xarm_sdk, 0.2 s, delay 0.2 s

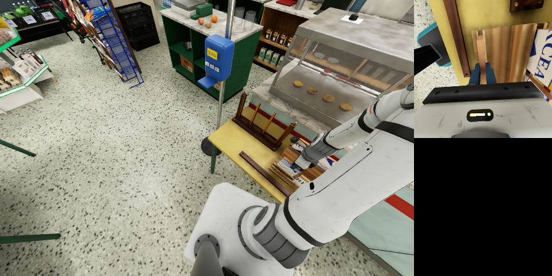R 418 -103 138, 1 0 -100, 93 -36 1, 12. Base. Camera -14 181 812, 48 24 -84, 45 -89 0
arm.set_servo_cartesian([418.0, -102.7, 138.3, 179.5, 0.0, 69.0])
arm.set_gripper_position(89)
base.move(0.0, 0.0, 0.0)

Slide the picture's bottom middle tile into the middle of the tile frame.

arm.set_servo_cartesian([452.2, -71.1, 199.4, 179.5, -0.1, 69.0])
arm.set_gripper_position(0)
